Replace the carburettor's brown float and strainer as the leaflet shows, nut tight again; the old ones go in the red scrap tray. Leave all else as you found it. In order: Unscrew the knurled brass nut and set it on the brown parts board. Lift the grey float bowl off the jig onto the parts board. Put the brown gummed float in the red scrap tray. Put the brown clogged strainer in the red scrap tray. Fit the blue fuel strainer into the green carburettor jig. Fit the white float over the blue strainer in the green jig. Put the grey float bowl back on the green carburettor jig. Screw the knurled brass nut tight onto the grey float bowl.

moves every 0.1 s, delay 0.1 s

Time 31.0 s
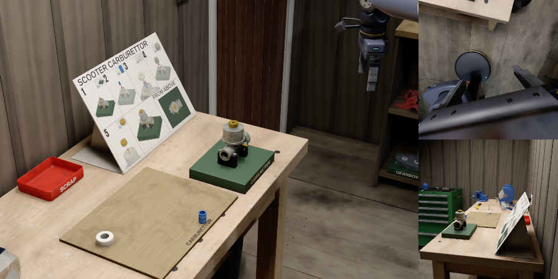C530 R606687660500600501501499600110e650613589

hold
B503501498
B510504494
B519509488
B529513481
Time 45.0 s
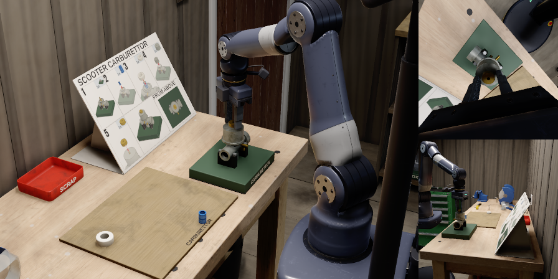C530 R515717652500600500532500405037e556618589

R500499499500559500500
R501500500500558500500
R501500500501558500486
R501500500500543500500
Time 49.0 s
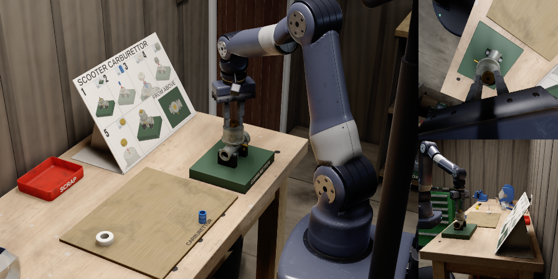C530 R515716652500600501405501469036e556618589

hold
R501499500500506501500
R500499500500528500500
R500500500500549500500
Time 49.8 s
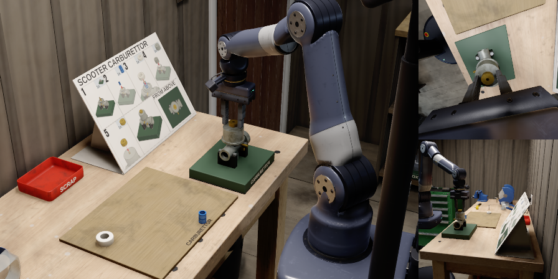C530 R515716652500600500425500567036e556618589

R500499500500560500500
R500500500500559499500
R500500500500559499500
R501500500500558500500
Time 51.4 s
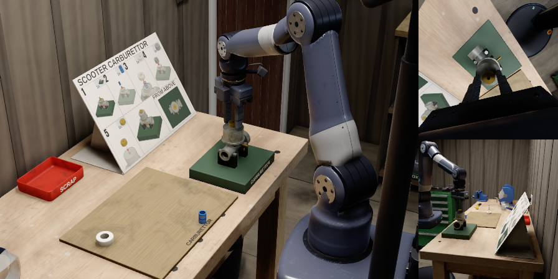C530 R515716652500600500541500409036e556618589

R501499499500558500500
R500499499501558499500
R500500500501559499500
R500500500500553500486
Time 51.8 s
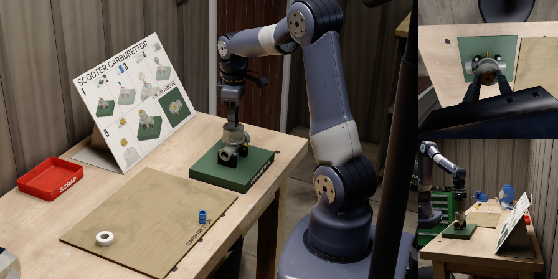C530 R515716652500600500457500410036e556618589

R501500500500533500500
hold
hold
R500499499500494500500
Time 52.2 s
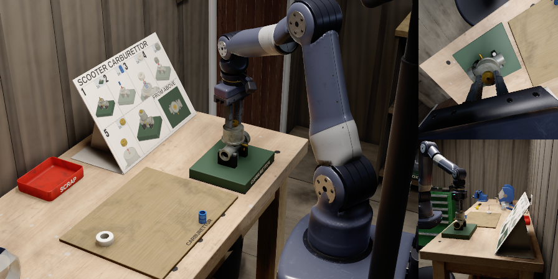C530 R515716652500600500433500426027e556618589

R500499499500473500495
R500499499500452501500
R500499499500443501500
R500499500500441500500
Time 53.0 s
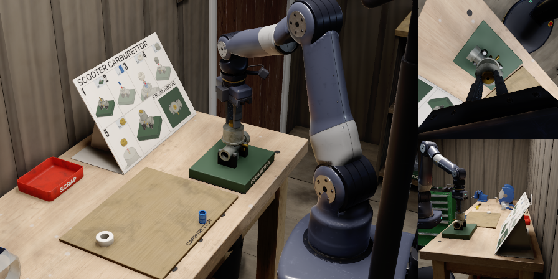C530 R515716651500600500569500427026e556618589

R500499501500442500500
R500499501500441500500
R500499501500440501500
R500499501500442501500
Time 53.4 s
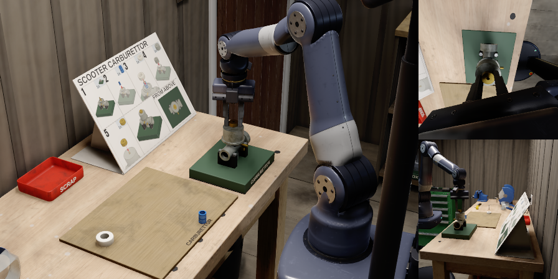C530 R516716651500600500600500507026e556618589

R499499501500442501500
R499499501500440501500
R499499501500441501500
R499499501500441501500
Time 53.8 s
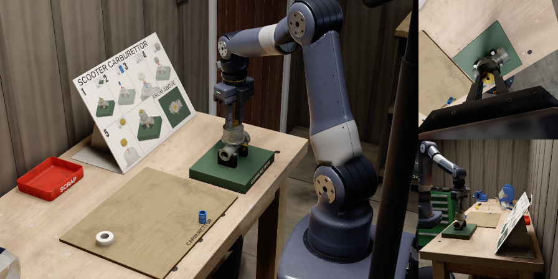C530 R516716651501600500558500581026e556618589

R499499501500441501500
R499499500500441501500
R498499500500440501500
R498499500499441501500
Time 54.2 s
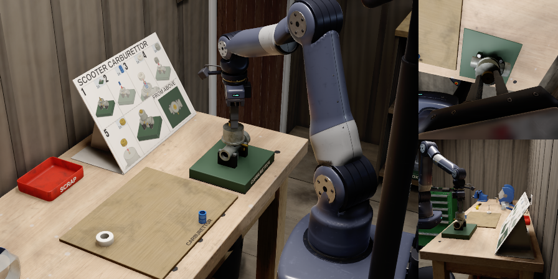C530 R516716652501600500474500597026e556618589

R498499500499441501500
R499499500500441501500
R499499500500441501500
R499499499500440501500
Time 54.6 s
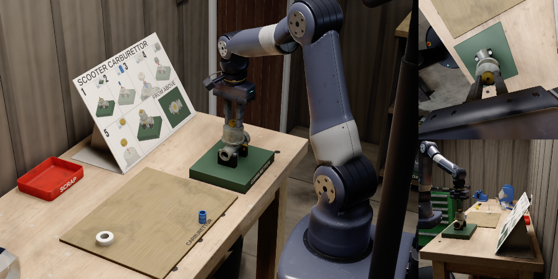C530 R516716652500600500409500541026e556618589

R499499499500441501500
R499499499500446501500
R499499499499468501500
hold
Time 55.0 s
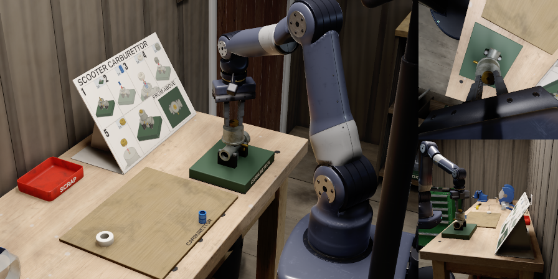C530 R516716652500600500404500471026e556618589

hold
R500500499500500501510
hold
hold
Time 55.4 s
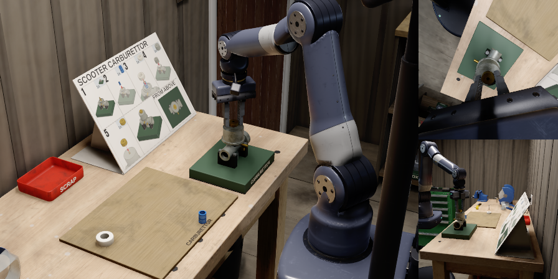C530 R515716652500600500405500469036e556618589

R500499500
hold
R500500500500516500500
R501500500500539499500
R501500499500554499500
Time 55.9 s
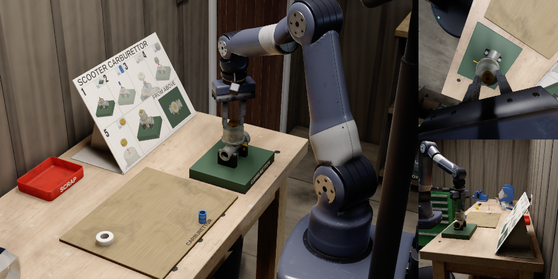C530 R515716652500600500401500486036e556618589

R500499499500558500500
R500499500500559500500
R501500500500559500500
R501500500500559499500
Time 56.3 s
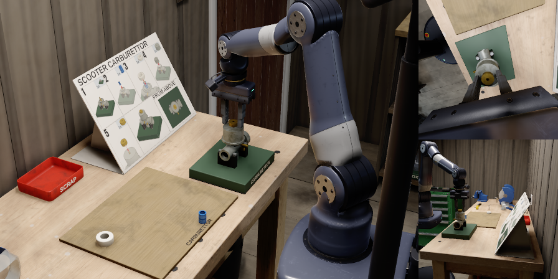C530 R515716652500600500426500567036e556618589

R500499499500559499500
R500500500500560500500
R501500500500559500500
R501500500500559500500
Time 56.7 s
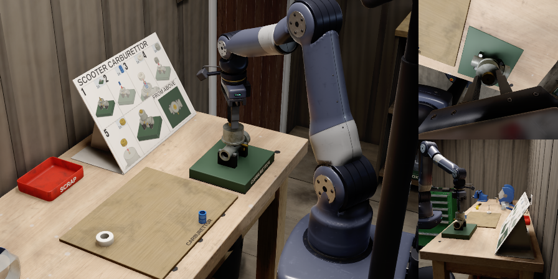C530 R515716652500600500505500600036e556618589

R500499499500560499500
R500499499500559499500
R500500500500558500500
R501500500500559500500
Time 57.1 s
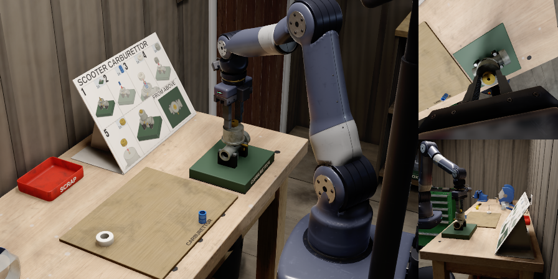C530 R515716652500600500580500560036e556618589

R501500500500559500500
R500499500500558500500
R500499499500559500500
R501500499500560499500
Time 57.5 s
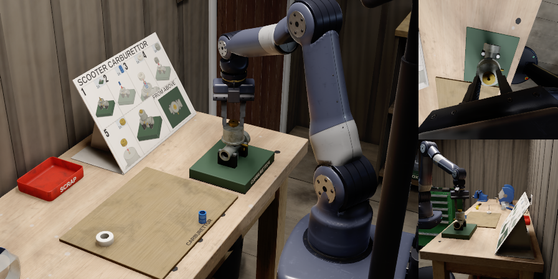C530 R515716652500600500597500476036e556618589

R501500499500559499500
R500500500501559500500
R500499500501560500500
R500499500500559500500
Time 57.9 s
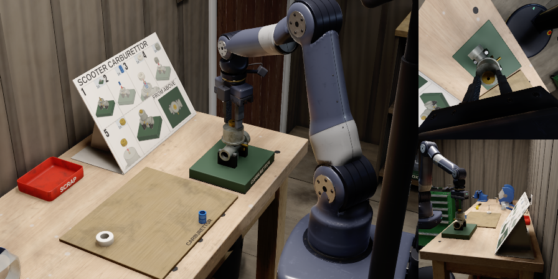C530 R515716652500600500542500409036e556618589

R500499500500559500500
R501500500500559500500
R501500499500559500486
R500500499500543499500
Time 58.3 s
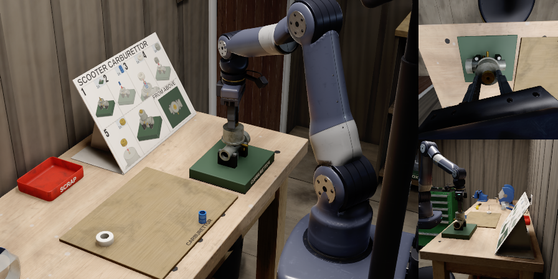C530 R515716652500600500456500410036e556618589

R500499500500520499500
hold
hold
R500499499500484501500
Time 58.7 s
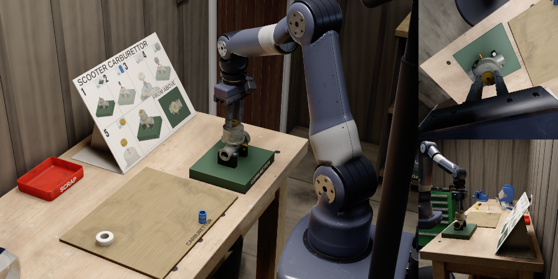C530 R515716652500600500433500426026e556618589

R500499499500461501495
R500499499500446500500
R500499500500441500500
R500499500500441501500
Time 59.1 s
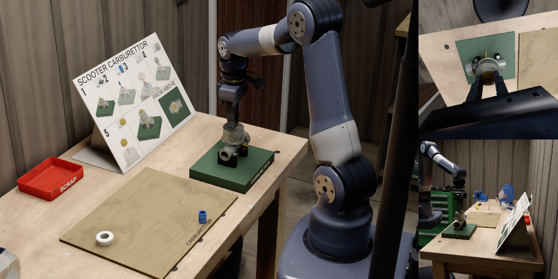C530 R515716652500600500486500401026e556618589

R500499500500441501500
R500499500500441500500
R500499500500441500500
R500499500499441501500
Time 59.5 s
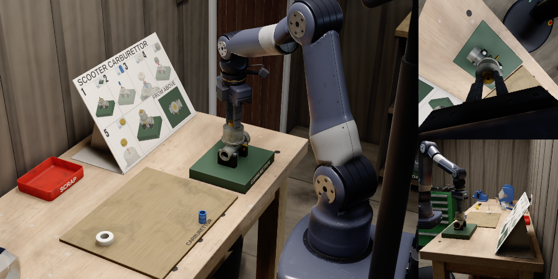C530 R515716651500600500568500427026e556618589

R500499501499441501500
R500499501500440500500
R500499501501441501500
R499499501500441501500
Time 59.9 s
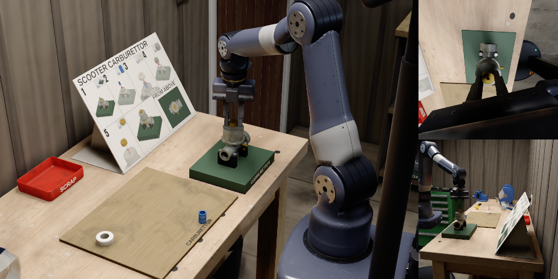C530 R516716651500600500599500517026e556618589

R499499501500440501500
R499499501500441501500
R499499501500441501500
R499499501500441501500
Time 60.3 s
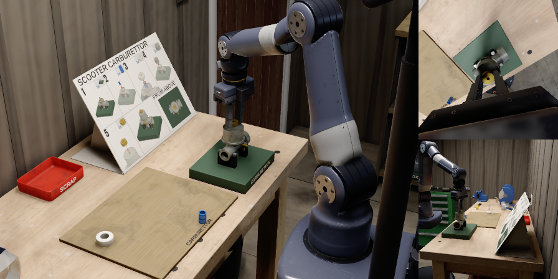C530 R516716651501600500558500581026e556618589

R499499500500441501500
R499500500500442501500
R499499500500440501500
R499499500499440501500
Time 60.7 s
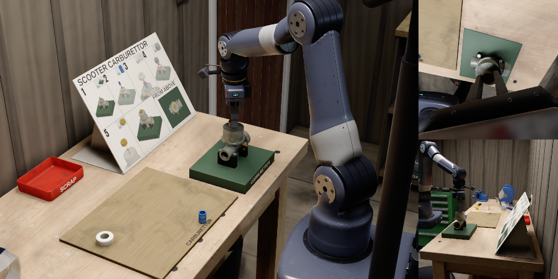C530 R516716652501600500474500597026e556618589

R499499500499441501500
R499499500500441501500
R499499499500442501500
R499499499500440501500
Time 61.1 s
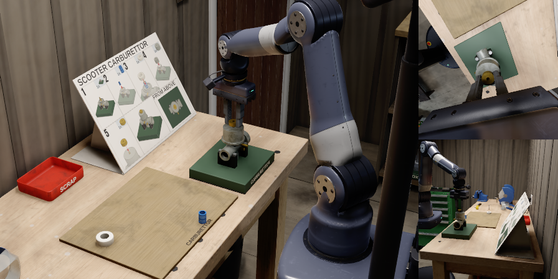C530 R516716652500600500409500541026e556618589

R499499499500441501500
R499500499500456501500
R499500499500480501500
hold
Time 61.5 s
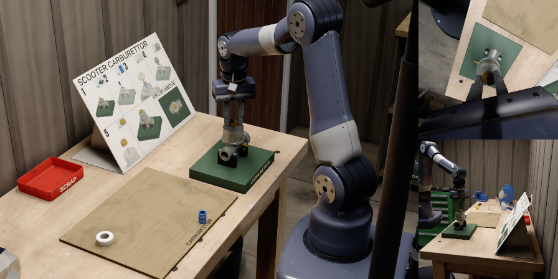C530 R516716652500600500405501469026e556618589

hold
R500500499499501500510
hold
R500500499500500501500
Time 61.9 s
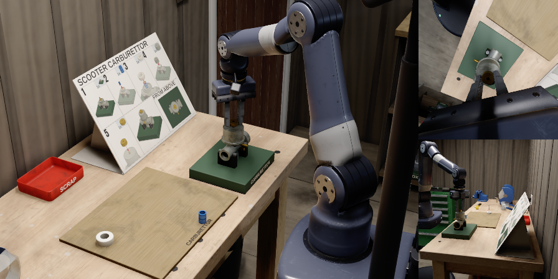C530 R515716652501600500405501469033e556618589

hold
R500499500500506500500
R500499500500527500500
R500500500500548500500
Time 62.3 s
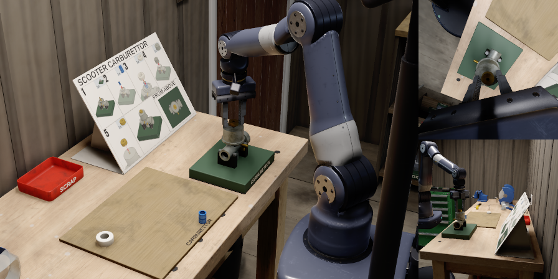C530 R515716652500600500403500477036e556618589

R501500500500558500500
R501500500500559500500
R501499499500559499500
R500499499500558499500
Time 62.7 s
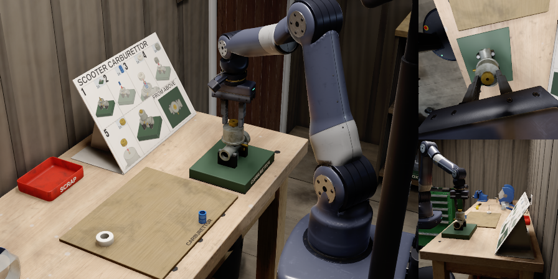C530 R515716652500600500425500567036e556618589

R500500500500560500500
R501500500500560500500
R501499500500559500500
R500499500500558499500
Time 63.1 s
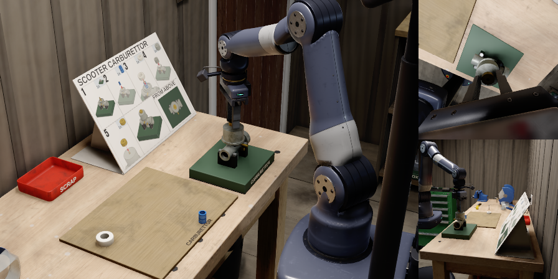C530 R515716652500600500494500600036e556618589

R500500499500559499500
R500500499500559500500
R501500500500559500500
R501500500500559500500
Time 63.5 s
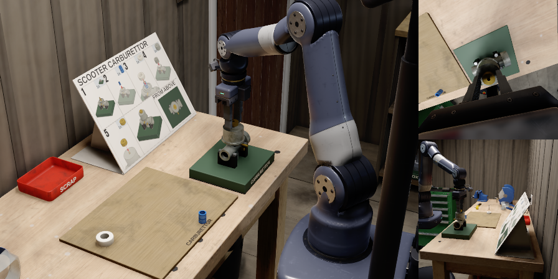C530 R515716652500600500574500568036e556618589

R500500500500559500500
R500499499500559500500
R501499499500559499500
R501499500500559499500
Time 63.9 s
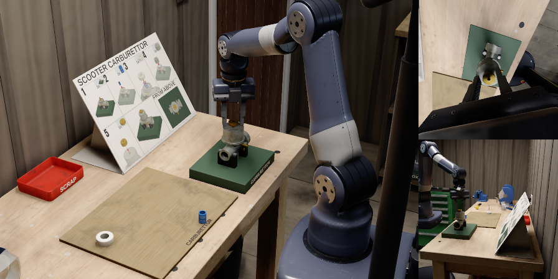C530 R515716652500600500599500486036e556618589

R500500500500559500500
R500500500501558500500
R501500500501559500500
R500499499500559500500
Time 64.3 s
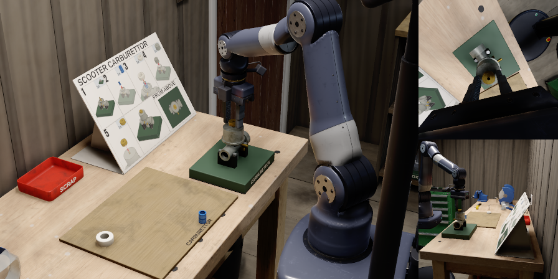C530 R515716652500600500553500415036e556618589

R500499499500560500500
R500500500500560500500
R501500500500559500500
R501500500500553499486
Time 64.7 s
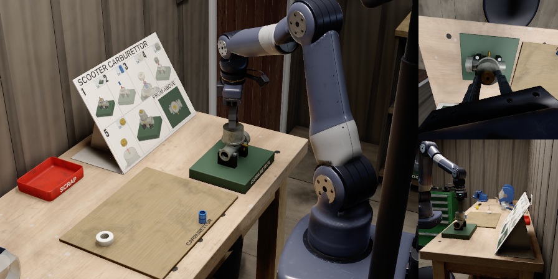C530 R515716652500600500467500406036e556618589

R500499500500533499500
hold
R500499499
R500499499500495501500
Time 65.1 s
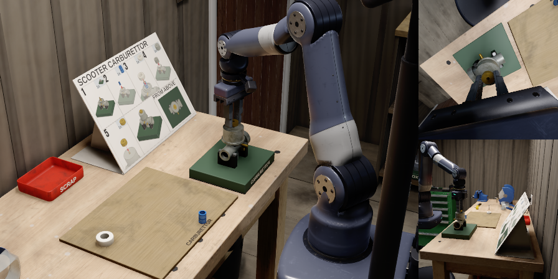C530 R515716652500600500433500426027e556618589

R500499499500476501495
R500499499500457500500
R500499499500449500500
R501499500500448501500
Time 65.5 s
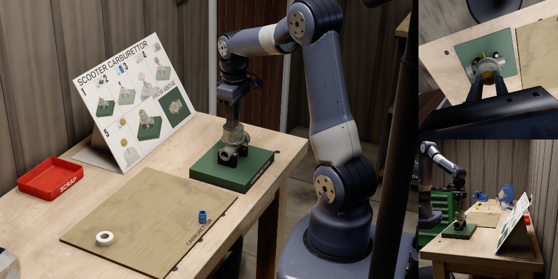C530 R515716652500600500470500404026e556618589

R501498500500448501500
R501498500500447500500
R500498500500448500500
R500498500500448500500
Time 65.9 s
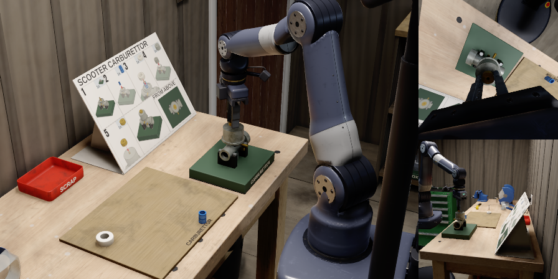C530 R515716651500600500546500411026e556618589

R500498501500447500500
R500498501500447501500
R500498501500448501500
R500497501500448500500
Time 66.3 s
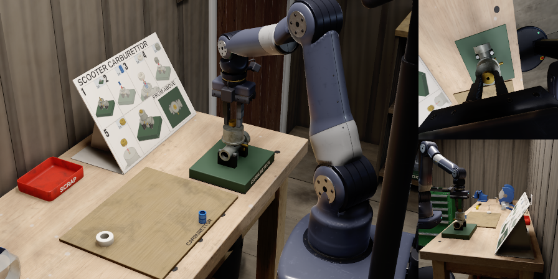C530 R516716651500600500595500470026e556618589

R500497501500448500500
R500499501500448501500
R500499500500448501500
R500499500500453500500
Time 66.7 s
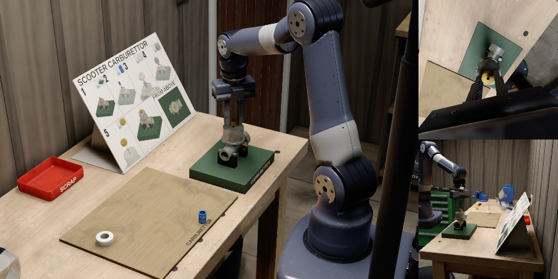C530 R515715652500600500589500546026e556618588

R500500499500471500500
R501500499
R501499500500499500500
hold
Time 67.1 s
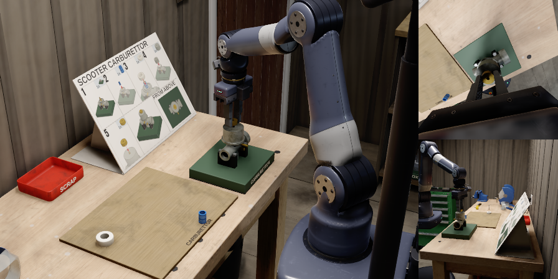C530 R515715652500600500567500574026e556618588

R500498500
R500492499500500500500
R498486498
R491487496500499500500
